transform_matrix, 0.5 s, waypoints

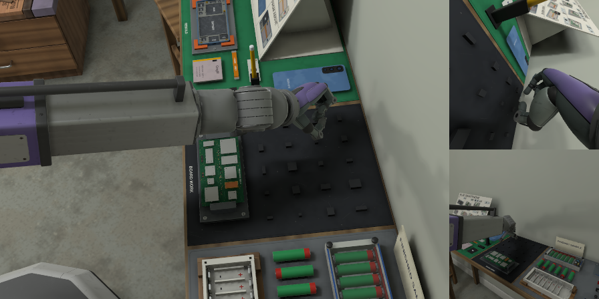R 864 9 42, 54 -29 -79, 53 85 5, 3, tips 17 31 104, 19 64 105, 7 33 77, -8 30 70, -17 31 62. Base. Camera 553 -608 908, 10 58 -81, 95 -30 -10
matrix: -0.654 0.528 0.542 0.864 0.441 0.848 -0.294 0.009 -0.615 0.047 -0.787 0.042; gripper: 0.003; thumb: 0.017 0.031 0.104; index: 0.019 0.064 0.105; middle: 0.007 0.033 0.077; ring: -0.008 0.030 0.070; little: -0.017 0.031 0.062
base: 0.000 0.000 0.000

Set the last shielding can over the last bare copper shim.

matrix: -0.454 0.795 0.402 0.795 0.646 0.604 -0.467 -0.013 -0.614 0.048 -0.788 0.042; gripper: 0.000; thumb: 0.017 0.032 0.103; index: 0.019 0.060 0.103; middle: 0.007 0.033 0.076; ring: -0.008 0.029 0.069; little: -0.017 0.031 0.063
